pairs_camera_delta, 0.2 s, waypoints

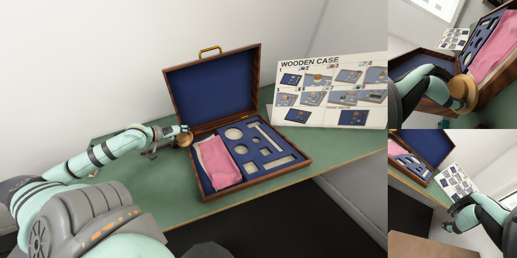R 509 188 121, 19 52 83, 4 -85 52, 22, tips 13 22 105, 18 57 105, 4 57 105. L -50 35 581, 39 33 86, -79 60 13, 51, tips 12 -6 105, 18 -69 105, 3 -69 105. Base. Head 46 33. Camera 509, -18 -72 -67

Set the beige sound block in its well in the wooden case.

R: position x=+0 y=+0 z=+0 rotation rx=-0.1 ry=+0.0 rz=+0.0 grip=-1 thumb thumb_x=+0 thumb_y=+0 thumb_z=+0 index index_x=+0 index_y=+0 index_z=+0 middle middle_x=+0 middle_y=+0 middle_z=+0 | L: position x=+65 y=-15 z=-6 rotation rx=+0.9 ry=+0.9 rz=-1.7 grip=-15 thumb thumb_x=+2 thumb_y=-25 thumb_z=-3 index index_x=-1 index_y=+16 index_z=-2 middle middle_x=+0 middle_y=+8 middle_z=-1 | base forward=+0 left=+0 turn_left=+0.0 | head pan=-0.1 tilt=+0.0
